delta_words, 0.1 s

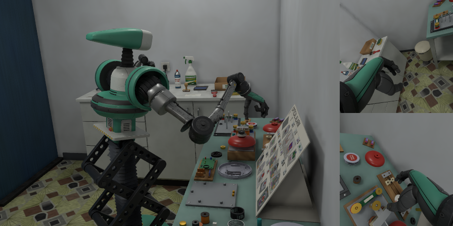R 380 508 1624, -1 100 1, 98 1 21, 71, tips 15 4 124, 24 90 126, 7 89 126, -10 40 66, -22 39 60. L -84 455 2197, 0 100 1, -90 0 -43, 30, tips 15 -24 125, 24 -69 126, 6 -69 125, -10 -41 66, -21 -39 59. Base. Camera 648, -2 28 96, 100 7 0

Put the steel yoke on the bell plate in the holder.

R right 35 down 20 away 18 cw 10 open 1t500500500i500500500m500500500r500500500l500500500 L right 0 tipaway 0t500500500i500500500m500500500r500500500l500500499 B500500500
